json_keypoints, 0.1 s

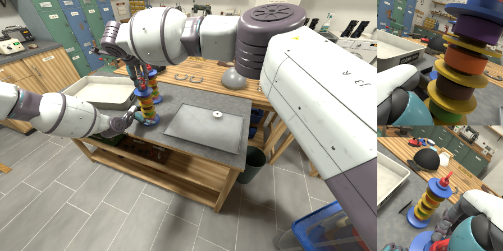R 865 209 252, 1 0 -100, 98 -21 1, 20, tips 21 34 153, 34 74 155, 8 76 155. L 864 210 39, 40 -67 -63, -90 -41 -13, 88, tips 27 -3 153, 30 -110 155, 7 -112 154. Base. Head -2 45. Camera 207 -3 600, 71 -3 -70, -4 -100 0
{"right": {"points": [864.2, 209.4, 372.2, 845.6, 213.2, 252.0, 885.2, 204.8, 252.4], "thumb": [21.3, 34.3, 152.8], "index": [33.7, 73.8, 154.6], "middle": [7.9, 76.4, 154.5]}, "left": {"points": [816.1, 290.4, 113.9, 814.8, 187.6, 31.7, 912.3, 231.7, 46.1], "thumb": [26.6, -2.9, 152.9], "index": [29.9, -110.4, 154.9], "middle": [7.1, -112.1, 154.1]}, "base": [0.0, 0.0, 0.000], "head": [-0.038, 0.779]}

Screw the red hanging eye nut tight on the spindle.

{"right": {"points": [866.0, 209.5, 370.2, 854.6, 211.6, 250.0, 879.5, 206.2, 250.3], "thumb": [24.8, 48.8, 149.3], "index": [32.2, 66.8, 152.1], "middle": [7.9, 68.9, 151.5]}, "left": {"points": [816.4, 289.3, 107.7, 816.8, 187.5, 25.4, 911.5, 230.6, 39.5], "thumb": [21.4, -4.9, 153.0], "index": [29.9, -110.6, 154.9], "middle": [6.0, -110.5, 154.4]}, "base": [-0.1, 0.1, 0.000]}
